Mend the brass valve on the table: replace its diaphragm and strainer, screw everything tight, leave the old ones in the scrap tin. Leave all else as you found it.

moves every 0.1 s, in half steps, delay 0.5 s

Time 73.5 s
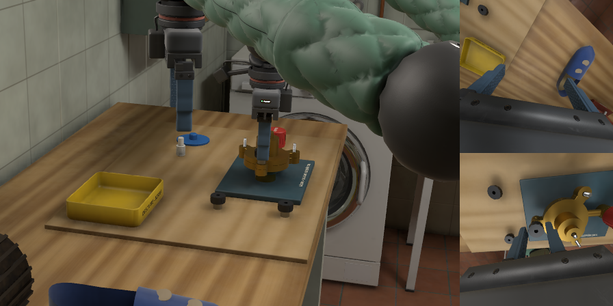C520 R518619579499600500519500598034e579536686 L484582511500600500513500401110e548545404

R501496497500614500500e491480484
R502496499500616500500
R504496498500614500500
R504496498500616500500e492478480
R504496498500618500500
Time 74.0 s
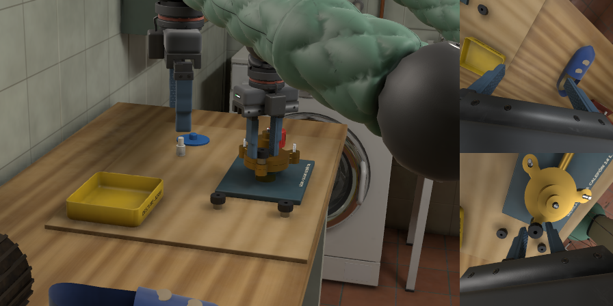C520 R518619579500600500594500535034e580531685 L484582511500600500513500401110e548545404

R502496499500618500500
R501496497500618500500e492470475
R501496497500618500500
R504498498500620500500
R504496498500620500500e495464472
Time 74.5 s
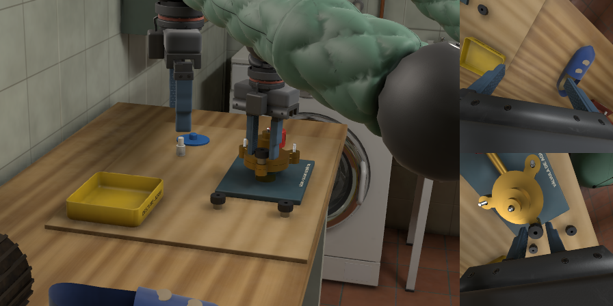C520 R518619579500600500579500438034e581525682 L484582511500600500513500401110e548545404

R504496498500620500500
R502496499500620500500
R502496499500620500500e493458462
R501496497500620500500
R503496497500622500500
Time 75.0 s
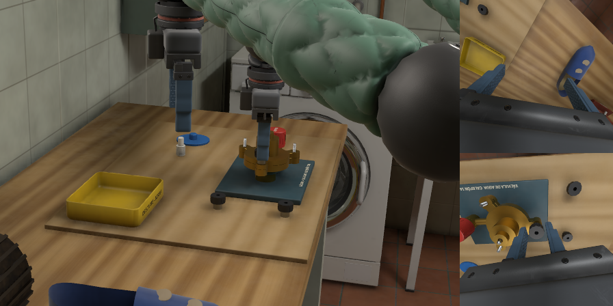C520 R518619579500600500495500400034e582516677 L484582511500600500513500401110e548545404

R504496498500624500484
R504496498500564500500
R502496499501466502500
R504498498500400500500
R504498498500380500500
